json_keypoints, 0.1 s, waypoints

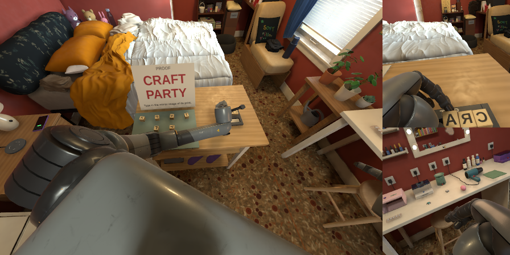R 420 -409 1080, 76 -4 -65, -10 -99 -6, 96, tips 17 -13 122, 29 106 123, 6 107 125, -18 107 121. L 659 64 838, 37 -36 -85, -71 -70 -2, 11, tips 18 -27 124, 25 -66 125, 6 -45 63, -14 -42 56. Base. Head 27 58. Camera 112 32 1449, 48 25 -84, 46 -89 0
{"right": {"points": [329.1, -404.4, 1158.0, 426.0, -351.8, 1083.0, 413.8, -467.0, 1076.3], "thumb": [16.8, -12.7, 121.9], "index": [29.1, 106.0, 123.5], "middle": [5.6, 107.0, 124.6], "ring": [-18.0, 106.8, 121.1]}, "left": {"points": [613.7, 107.6, 940.4, 647.4, 53.0, 837.8, 669.8, 75.0, 838.2], "thumb": [17.6, -27.3, 123.5], "index": [25.2, -65.8, 125.3], "middle": [5.6, -44.6, 63.5], "ring": [-13.5, -42.4, 56.5]}, "base": [0.0, 0.0, 0.000], "head": [0.480, 1.004]}

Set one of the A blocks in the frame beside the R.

{"right": {"points": [329.4, -403.8, 1158.3, 426.3, -351.2, 1083.4, 414.1, -466.4, 1076.6]}, "left": {"points": [626.2, 113.2, 936.6, 655.0, 56.8, 834.2, 669.2, 70.8, 832.4], "thumb": [20.2, -38.2, 121.1], "index": [24.2, -53.5, 121.9], "middle": [5.6, -43.6, 64.7], "ring": [-13.4, -42.4, 56.4]}, "head": [0.475, 1.004]}
